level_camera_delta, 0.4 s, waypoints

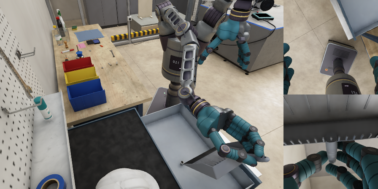R 387 540 286, 49 4 -87, 87 -3 49, 16, tips 0 -20 230, 37 12 234, 0 24 234, -37 -2 228. L 465 482 836, 0 100 0, -100 0 7, 202, tips 0 120 232, 37 -117 234, 0 -117 234, -37 -117 234. Camera 1741, 0 66 75, 100 0 0

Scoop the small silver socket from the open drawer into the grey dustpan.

R500545499500500500485t500520491i500490495m500478492r500500499 L500544500
